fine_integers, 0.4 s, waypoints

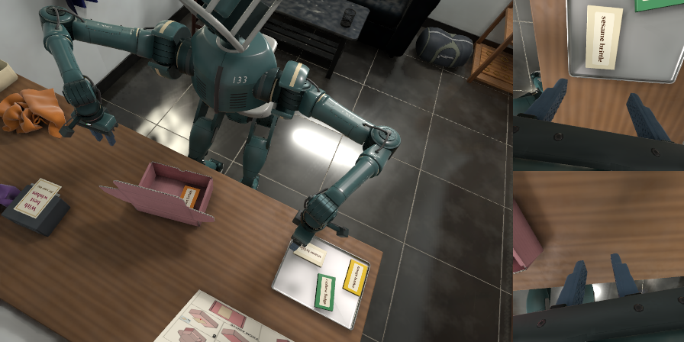R 380 -287 143, 0 -1 -100, 2 -100 1, 34. L 436 396 106, 1 0 -100, 97 -26 1, 82. Base. Camera 770 269 974, -49 -7 -87, -33 94 11
38022,-28707,14301,31309,330,-33,3412,43647,39601,10636,24874,19109,48,8199,0,0,0

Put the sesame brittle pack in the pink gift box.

38009,-28712,14273,31306,328,-38,3412,44924,45698,10481,23497,20777,140,8699,-20,-10,-1
